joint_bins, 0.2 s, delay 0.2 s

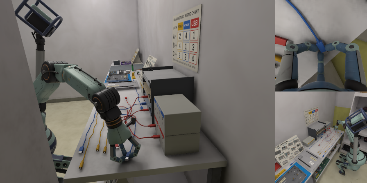R joints 44 39 59 17 62 27, 522 -438 7, 21 -5 -98, 23 -97 10, 17, tips 0 -17 131, 18 10 132, -11 5 132. Torso joints 48. Base. Camera 536 -974 448, 8 95 -31, 99 -10 -6

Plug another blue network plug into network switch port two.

128 128 128 128 128 128 4 128 128 128 128 128 128 128 128 128 128 128 128 128
